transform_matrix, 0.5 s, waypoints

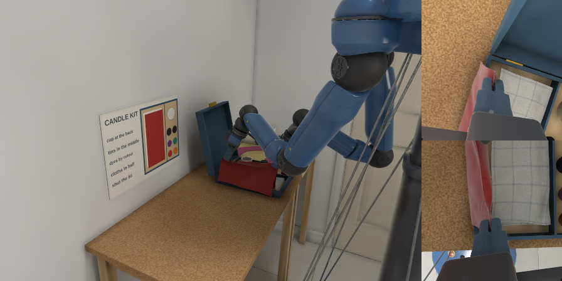R 364 -122 136, 39 3 -92, 19 -98 5, 3. L 570 -83 135, 40 3 -92, 19 -98 5, 2. Base. Camera -1 968 626, 50 -80 -33, -85 -53 0
right matrix: 0.899 0.190 0.394 0.364 0.196 -0.980 0.027 -0.122 0.391 0.053 -0.919 0.136; gripper: 0.003
left matrix: 0.897 0.193 0.397 0.570 0.196 -0.980 0.034 -0.083 0.396 0.047 -0.917 0.135; gripper: 0.002
base: 0.000 0.000 0.000

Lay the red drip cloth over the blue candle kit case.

right matrix: 0.893 0.083 0.442 0.368 0.118 -0.992 -0.052 -0.177 0.434 0.098 -0.896 0.079; gripper: 0.005
left matrix: 0.894 0.081 0.440 0.578 0.113 -0.993 -0.046 -0.161 0.433 0.091 -0.897 0.078; gripper: 0.000
